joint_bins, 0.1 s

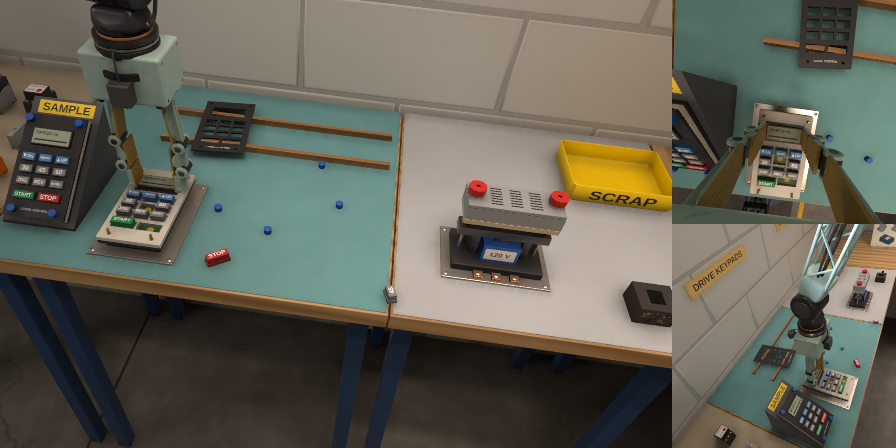R joints 8 33 123 0 24 -8, 650 -87 61, 0 0 -100, 0 -100 0, 67. Torso joints 146. Camera -35 -448 669, 71 5 -70, 13 -99 6

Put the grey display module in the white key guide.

128 128 128 128 128 128 119 128
